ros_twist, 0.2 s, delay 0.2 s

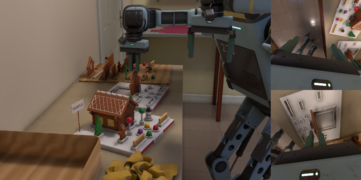R 510 -131 130, 0 0 -100, 79 -62 0, 16. L 401 271 265, 0 0 -100, 64 -77 0, 110. Base. Camera 920 1105 501, -30 -89 -34, -95 32 -1

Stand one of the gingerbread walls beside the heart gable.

right_twist: {linear: {x: 0.013, y: -0.212, z: -0.010}, angular: {x: 0.02, y: 0.03, z: 0.16}}
right_gripper: {position: 0.020}
left_twist: {linear: {x: 0.000, y: 0.000, z: 0.000}, angular: {x: 0.00, y: 0.00, z: 0.00}}
left_gripper: {position: 0.110}
cmd_vel: {linear: {x: 0.000, y: 0.000}, angular: {z: 0.00}}
